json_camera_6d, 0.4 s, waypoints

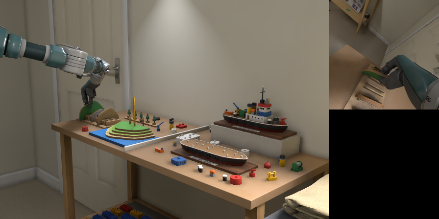R -376 -22 1979, 4 97 23, -67 -14 72, 2, tips 15 36 124, 22 53 125, 7 53 126, -10 40 65, -21 40 58. Base. Camera 1279, 0 -98 -21
{"arm": {"position": [-0.376, -0.022, 1.979], "rotation": [-0.737, 0.182, -0.651, -0.675, -0.141, 0.725], "gripper": 0.002, "thumb": [0.015, 0.036, 0.124], "index": [0.022, 0.053, 0.125], "middle": [0.007, 0.053, 0.126], "ring": [-0.010, 0.040, 0.065], "little": [-0.021, 0.040, 0.058]}, "base": [0.000, 0.000, 0.000]}

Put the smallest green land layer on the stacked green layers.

{"arm": {"position": [-0.375, -0.024, 1.979], "rotation": [-0.737, 0.182, -0.650, -0.674, -0.141, 0.725], "gripper": 0.000, "thumb": [0.024, 0.085, 0.091], "index": [0.017, 0.027, 0.110], "middle": [0.004, 0.026, 0.107], "ring": [-0.010, 0.040, 0.060], "little": [-0.020, 0.041, 0.055]}, "base": [0.000, 0.000, 0.000]}
